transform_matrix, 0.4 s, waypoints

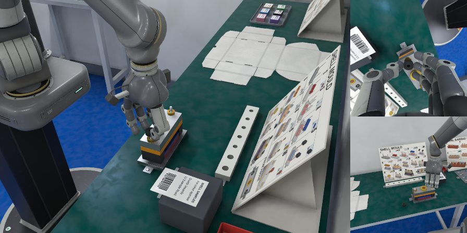R 482 10 126, -5 3 -100, -89 45 5, 24, tips 0 -25 176, 30 21 178, 0 22 178, -30 21 177. Camera 870 -525 670, -40 68 -61, 88 47 -5
matrix: -0.449 -0.892 -0.046 0.482 -0.893 0.449 0.026 0.010 -0.002 0.053 -0.999 0.126; gripper: 0.024; thumb: 0.000 -0.025 0.176; index: 0.030 0.021 0.178; middle: 0.000 0.022 0.178; ring: -0.030 0.021 0.177

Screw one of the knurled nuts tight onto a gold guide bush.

matrix: -0.449 -0.892 -0.045 0.482 -0.893 0.449 0.026 0.010 -0.003 0.052 -0.999 0.119; gripper: 0.008; thumb: 0.000 -0.022 0.175; middle: 0.000 0.019 0.177; ring: -0.030 0.020 0.177
